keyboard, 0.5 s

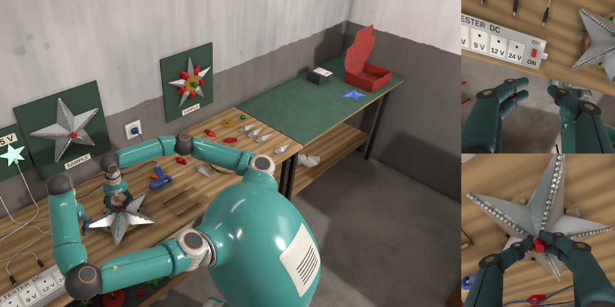R -430 1135 1065, 0 100 0, -92 0 -39, 17, tips 0 -18 145, 12 12 146, -12 21 146. L -490 1015 813, 1 100 0, 54 0 84, 30, tips 0 24 146, 12 -23 147, -12 -23 147. Base. Camera 1223, 1 62 78, 100 -2 0

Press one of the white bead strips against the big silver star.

R> d8 r52 w4 z33 thumb 0 -14 1 index 0 21 0 middle 0 11 0
